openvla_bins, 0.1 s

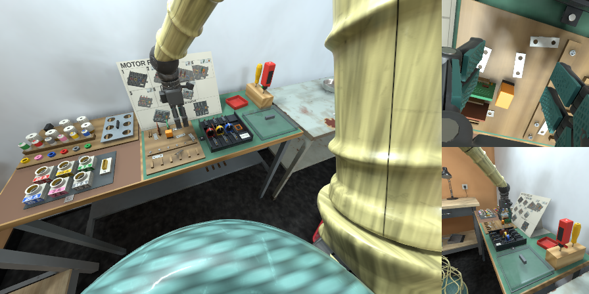R -175 -122 636, 1 67 74, 37 69 -63, 72. Camera 482, 0 -67 -74

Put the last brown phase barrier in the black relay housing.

110 128 128 128 128 128 164
